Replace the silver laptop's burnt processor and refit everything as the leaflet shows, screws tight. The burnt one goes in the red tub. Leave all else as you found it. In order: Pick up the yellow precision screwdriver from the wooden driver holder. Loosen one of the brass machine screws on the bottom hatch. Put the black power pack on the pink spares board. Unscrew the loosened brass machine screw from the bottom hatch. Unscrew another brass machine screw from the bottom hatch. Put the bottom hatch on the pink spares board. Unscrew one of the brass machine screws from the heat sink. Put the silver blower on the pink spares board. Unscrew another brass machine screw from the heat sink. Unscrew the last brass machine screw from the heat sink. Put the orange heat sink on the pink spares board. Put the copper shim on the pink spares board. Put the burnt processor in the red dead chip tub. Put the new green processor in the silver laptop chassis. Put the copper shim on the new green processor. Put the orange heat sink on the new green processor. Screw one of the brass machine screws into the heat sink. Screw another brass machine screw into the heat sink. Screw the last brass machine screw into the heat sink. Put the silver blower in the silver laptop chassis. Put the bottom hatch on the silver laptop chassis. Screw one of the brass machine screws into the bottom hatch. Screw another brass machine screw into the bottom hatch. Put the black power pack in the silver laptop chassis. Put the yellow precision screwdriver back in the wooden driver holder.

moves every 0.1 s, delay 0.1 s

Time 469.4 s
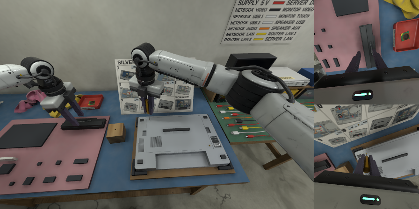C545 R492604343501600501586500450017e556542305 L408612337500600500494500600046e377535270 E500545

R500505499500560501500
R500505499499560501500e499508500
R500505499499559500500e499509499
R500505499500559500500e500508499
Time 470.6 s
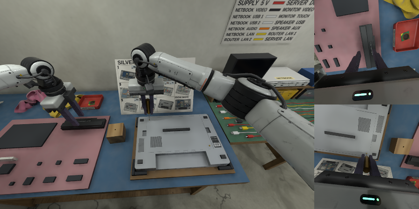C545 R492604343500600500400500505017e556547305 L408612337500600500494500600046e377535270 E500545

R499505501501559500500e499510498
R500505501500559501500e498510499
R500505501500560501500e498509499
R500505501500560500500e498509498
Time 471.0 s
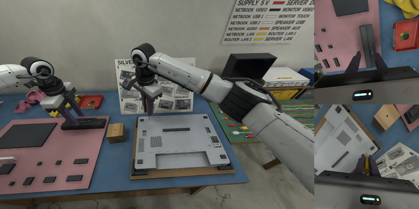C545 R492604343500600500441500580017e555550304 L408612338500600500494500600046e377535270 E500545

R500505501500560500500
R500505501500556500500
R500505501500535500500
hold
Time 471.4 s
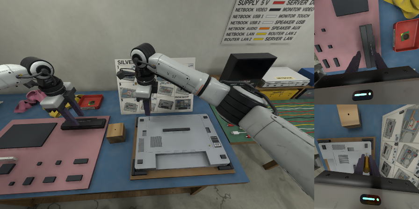C545 R492604343500600501518499598017e554552304 L408612337500600500494500600046e377535270 E500545

hold
R501504500500501500500
hold
hold
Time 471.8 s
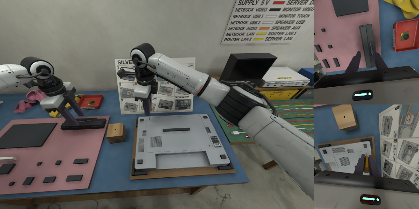C545 R492604343500600501523499597017e553552303 L408612337500600500494500600046e377535270 E500545

R500499500
R500495500499496500500
R500494500499476500500
R500497499500454500500
R501500499500444500500
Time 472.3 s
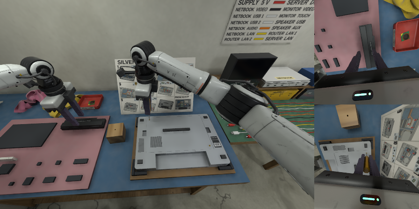C545 R492602343500600500507500600017e553551304 L408612337500600500494500600046e377535270 E500545

R501500500500442500500
R500500500500441500500
R500500499500441500500
R500500500500442500500
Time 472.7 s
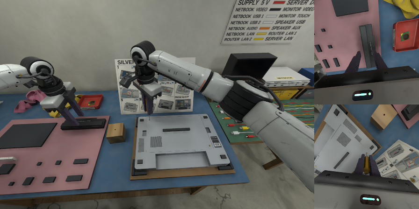C545 R492602342500600500429500570017e555548304 L408612337500600500494500600046e377535270 E500545

R501500500500442501500
R501500500499441500500
R501499500500441500500e500498501
R500500500500442500500
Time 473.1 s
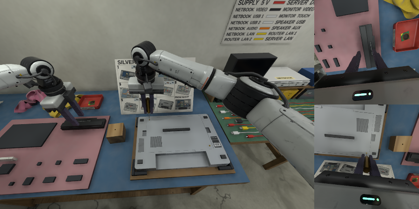C545 R492602342500600500401500489017e556546305 L408612337500600500494500600046e377535270 E500545

R501501500500442500500
R501500501500441500500
R500499501500441500500
R500500501499441500500
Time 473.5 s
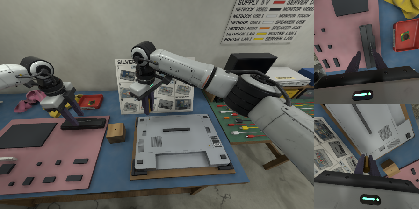C545 R492602342500600500437500423017e557544305 L408612337500600500494500600046e377535270 E500545

R500500501499442500500
R500500500500442500500
R500500500500441500500
R500500501500441500500
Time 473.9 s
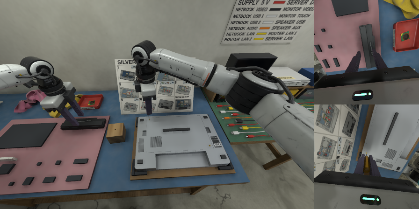C545 R492602343500600500531500405017e557542305 L408612337500600500494500600046e377535270 E500545

R499500501500442500500
R499500500500442500500
R499499500500441500500
R500499500500441500500
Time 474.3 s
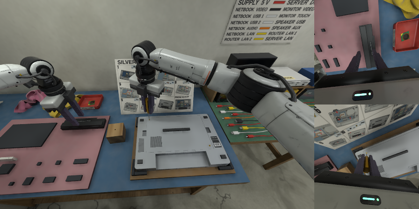C545 R492602343500600500593500463017e557541305 L408612337500600500494500600046e377535270 E500545

R500500500500441499500e497502500
R499502500500441499500
R499503499500446500500
R500504500500466500500
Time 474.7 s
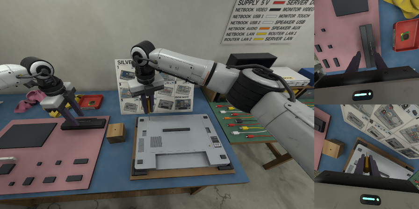C545 R492603343500600500587500550017e556541305 L408612337500600500494500600046e377535270 E500545

R501505500500492500500
R500505500500523500500
R500504500500547500500
R501505500500557500500
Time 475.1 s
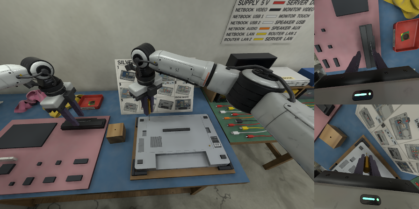C545 R492604343500600501578500562017e557542305 L408612337500600500494500600046e377535270 E500545

R501505500500559500500
R501505500499560501500
R501505500499560501500
R500505499500559500500
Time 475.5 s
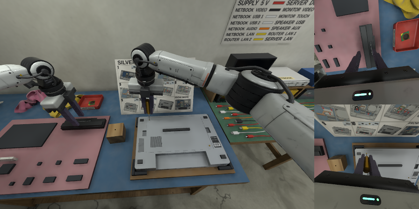C545 R492604343500600500598500480017e557542305 L408612337500600500494500600046e377535270 E500545

R500505499500559500500
R500505499500560500500
R500505499500560501500e500509500
R500505499500560501500
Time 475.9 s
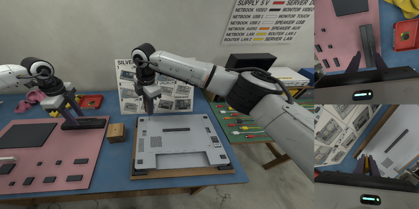C545 R492604343501600500547500412017e556543305 L408612337500600500494500600046e377535270 E500545

R500505499500560501500
R500505500500559500500
R499505500500559500500
R499505500500560500500
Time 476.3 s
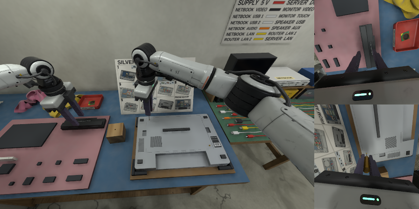C545 R492604343500600500471501404017e556545305 L408612337500600500494500600046e377535270 E500545

R499505500500560501500
R499505500500560501500e500509499
R499505500500560500500e499510498
R499505500500560500500e497509499
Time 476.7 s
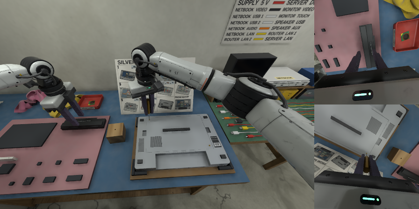C545 R492604343500600500404500472017e556547305 L408612338500600500494500600046e377535270 E500545

R499505500500560500500e499509498
R500505500500559500500
R500505501500559500500
R500505501500560500500
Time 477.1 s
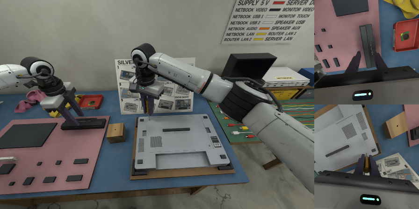C545 R492604343500600500418500557017e555550304 L408612337500600500494500600046e377535270 E500545

R500505501500560500500
R500505501500560500500
R500504501500556500500
R500504500500535500500
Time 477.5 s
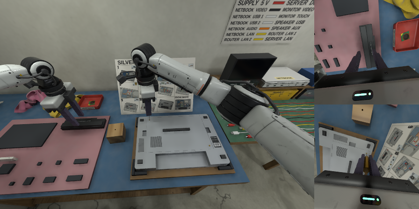C545 R492604343500600500492500600017e554552304 L408612337500600500494500600046e377535270 E500545

R500504500500513500500
hold
hold
R500499500
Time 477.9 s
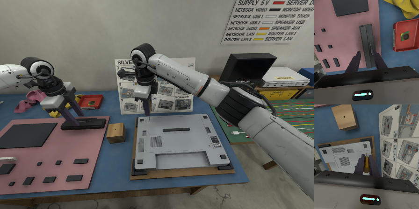C545 R492604343500600501523499597017e554553303 L408612337500600500494500600046e377535270 E500545

R500495500499496500500
R500494500499476500500
R500497499500454500500
R500500499500444500500e502496501
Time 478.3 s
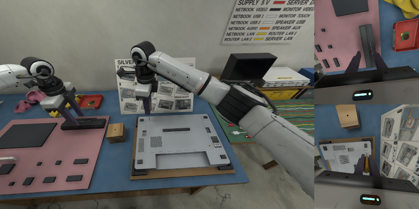C545 R492602343500600500507500600017e553551304 L408612337500600500494500600046e377535270 E500545

R501500500500442500500
R500500500500441500500
R501500500500441500500
R501500499500442500500
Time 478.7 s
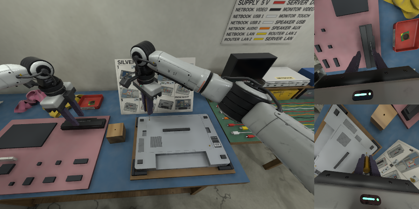C545 R492602343500600500429500570017e555549304 L408612337500600500494500600046e377535270 E500545

R500499500500442501500
R500500500500441501500
R501500500500441500500
R501500500500442500500e500498501
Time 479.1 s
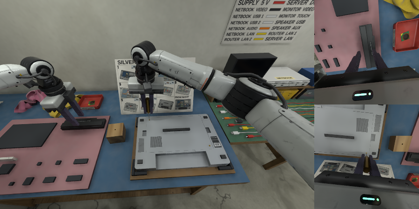C545 R492602342500600500401500489017e556547305 L408612337500600500494500600046e377535270 E500545

R501500501500442500500
R500500501500441500500
R500499500500441500500
R500500500500442500500
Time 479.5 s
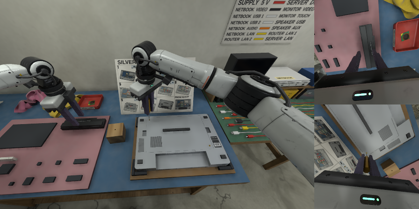C545 R492602343500600500446500416017e557545305 L408612337500600500494500600046e377535270 E500545

R500500501500442500500
R500500501500441500500
R500500501500441499500
R500500500500442499500
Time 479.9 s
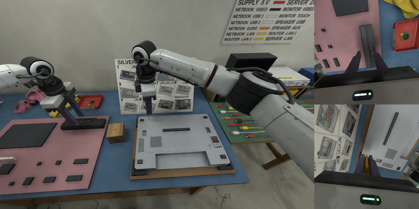C545 R492602343500600500520500402017e557543305 L408612337500600500494500600046e377535270 E500545

R499500500499442500500
R500500501499441500500
R499500500500441500500
R499500500500441500500e501501499
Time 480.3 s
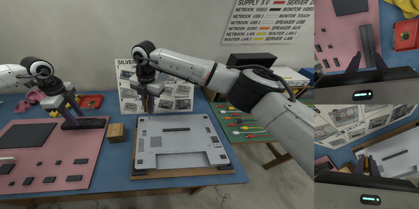C545 R492602343500600500593500464017e557541305 L408612337500600500494500600046e377535270 E500545

R500500500500441500500
R500501500500442500500
R499502500500446500500
R499504500500466500500
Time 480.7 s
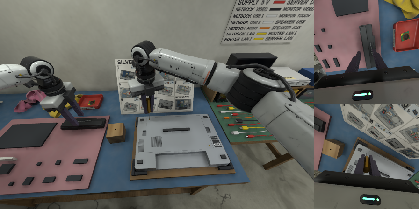C545 R492602343500600500587500549017e557541305 L408612337500600500494500600046e377535270 E500545

R500505500500492500500
R501505500500523500500
R501505500500546500500
R501506500500557500500
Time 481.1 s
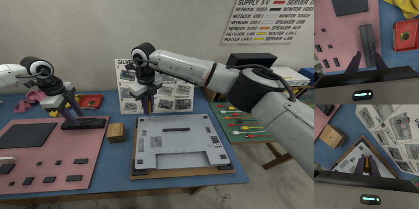C545 R492604343500600500579500562017e557541305 L408612337500600500494500600046e377535270 E500545

R501506500500559500500
R501506500500560500500
R501506500500560500500e498509500
R501506499500559500500
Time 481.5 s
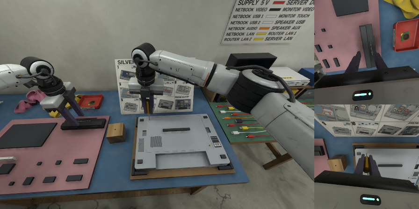C545 R492604343500600501598500480017e557542305 L408612338500600500494500600046e377535270 E500545

R501506499500559500500
R500506499500560501500
R500506499499560501500
R500506499499560501500
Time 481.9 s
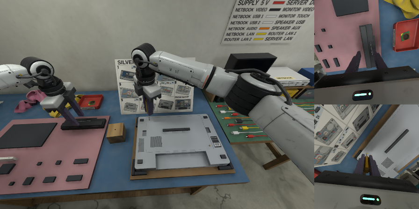C545 R492604343501600501547501412017e557544305 L408612338500600500494500600046e377535270 E500545

R500506499500560500500
R500506499500560500500
R500506500500560500500
R499506500500560501500e499510499
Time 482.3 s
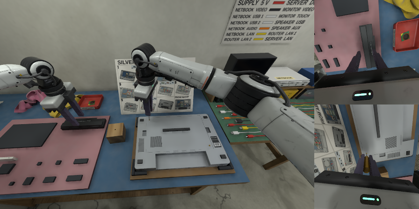C545 R492604343501600501461501408017e556545305 L408612337500600500494500600046e377535270 E500545

R499506500500560500500e499510498
R499506500500560500500e499510498
R499506500500561500500
R499506500500561500500
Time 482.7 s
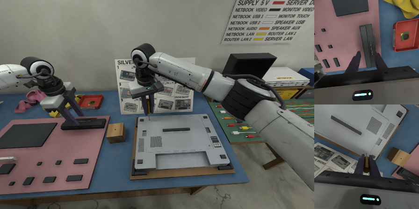C545 R492604343501600500404500471017e555548305 L408612338500600500494500600046e377535270 E500545

R500506501500560500500
R500506501500560500500
R500506501500561500500
R500506501501561500500
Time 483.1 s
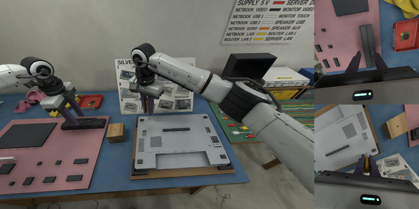C545 R492604343500600500417500556017e555550304 L408612337500600500494500600046e377535270 E500545

R500506501500560500500
R500506501500560500500e496512497
R500506501500557500500
R501506500500536500500
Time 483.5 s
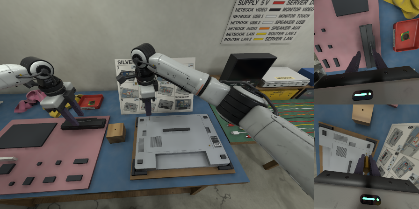C545 R492604343500600500491500600017e553553303 L408612337500600500494500600046e377535270 E500545

R501506500
R501506500499504500500
hold
hold
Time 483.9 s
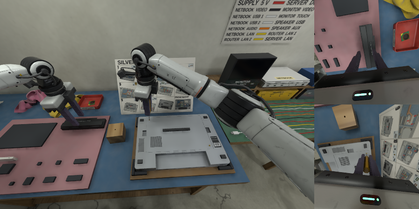C545 R492604343500600501522499598017e553554303 L408612338500600500494500600046e377535270 E500545

R500499500
R501493499500497500500
R505490497500477500500
R509490495500456500500e515487504
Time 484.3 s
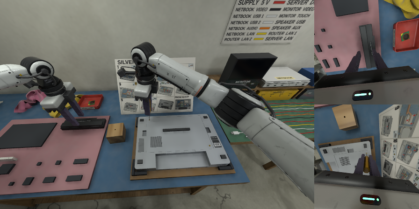C545 R492603343500600500522500597017e553553303 L408612337500600500494500600046e377535270 E500545

R511492495500447500500e521479505
R513494494499446500500e520481504
R518497491499445500500
R524499487500445500500
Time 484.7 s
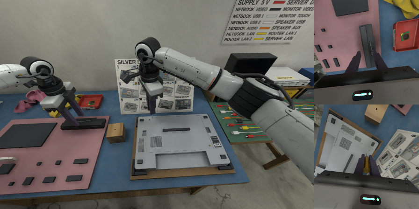C545 R496599340500600500450500587017e561546305 L408612337500600500494500600046e377535270 E500545

R527500486500445500500e535492498
R527500486499445499500e532489497
R527499486499445499500
R527500486499445500500
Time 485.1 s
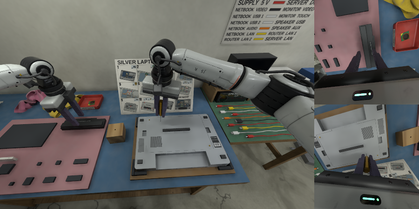C545 R507599335500600501402500521017e575544304 L408612337500600500494500600046e377535270 E500545

R528500486499445500500
R528500485499445499500
R527500485499445499500
R527500486499446500500
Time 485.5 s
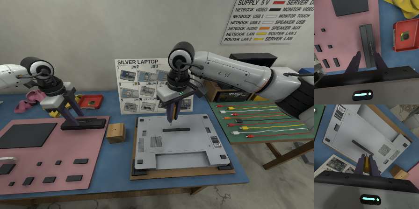C545 R520599328500600500419500441017e588544301 L408612337500600500494500600046e377535270 E500545

R527500486499446500500
R527500486500445500500
R527500486500445500500
R527500486499445499500
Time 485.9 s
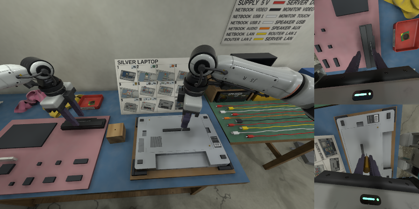C545 R531599322500600501488501401017e601544295 L408612337500600500494500600046e377535270 E500545

R528500486499445499500
R527500486499445499500
R524500487499445499500
R522500488500445499500
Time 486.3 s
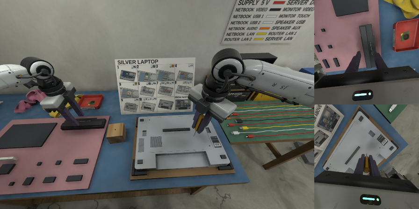C545 R544599316500600500566500425017e612544287 L408612337500600500494500600046e377535270 E500545

R521500489500445500500
R520500490499445500500
R516501492499445499500
R511502494500445499500e509498490
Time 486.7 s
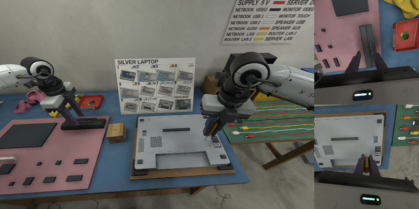C545 R553599311500600500600500498017e620544279 L408612337500600500494500600046e377535270 E500545

R509502495500445500500e509496490
R509501496500448500500
R506501498500468500500
R501500499500489499500
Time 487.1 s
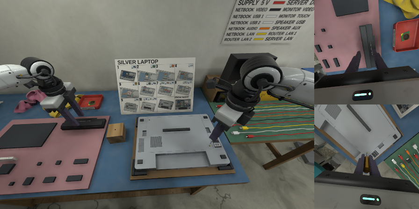C545 R557600309500600500570500571017e624543275 L408612337500600500494500600046e377535270 E500545

hold
R500500500500500500500
hold
hold
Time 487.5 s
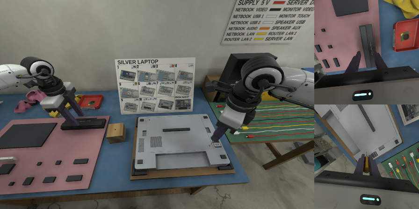C545 R558600308500600500563500578017e624543275 L408612337500600500494500600046e377535270 E500545

hold
R499504501
R499508501
R499508500
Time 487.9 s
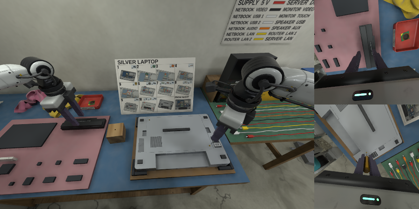C545 R558600309500600500563500578017e624543275 L408612337500600500494500600046e377535270 E500545

R500506500
R500504500
R500503500500504500500
R501503500500524500500
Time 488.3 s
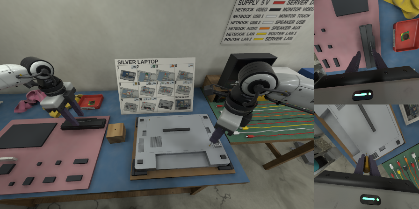C545 R558603309500600500563500578017e624544275 L408612337500600500494500600046e377535270 E500545

R501504500500546500500
R501505500500557500500
R501505500500559500500
R501505500500559500500
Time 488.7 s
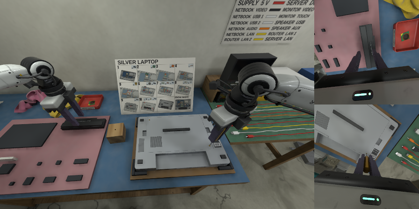C545 R558604309500600500595500531017e624545275 L408612337500600500494500600046e377535270 E500545

R501505500500559501500e501501498
R500505500500560501500e502498498
R500505499500560500500
R500505499500559500500
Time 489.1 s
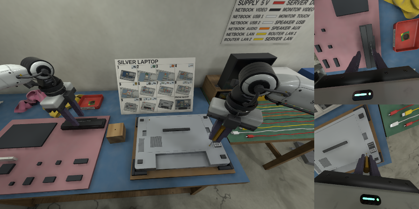C545 R558603309500600500584500446017e624545275 L408612337500600500494500600046e377535270 E500545

R500505499500559501500
R500505499500559501500
R499505500500559501500
R499505500500560501500
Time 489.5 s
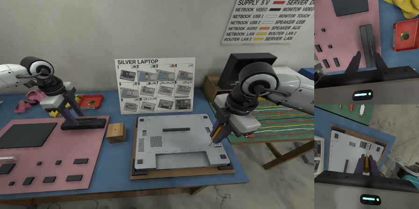C545 R558603309501600500511500401017e624545274 L408612337500600500494500600046e377535270 E500545

R499505500501560500500
R499505500501559500500e502501498
R499505500501559501500e501500498
R499505500501560501500e501501498
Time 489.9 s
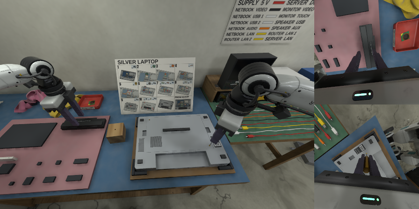C545 R558603308501600500430500429017e624546275 L408612338500600500494500600046e377535270 E500545

R499505501501560500500
R499505501500559500500
R499504501500559500500
R499504501501559500500
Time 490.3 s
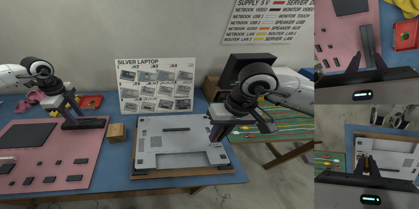C545 R558603308501600499400501510017e624546275 L408612338500600500494500600046e377535270 E500545

R500504501501559500500
R500504501501560500500e502501498
R500504501500560500500e501500499
R500504501500559500500e501501499
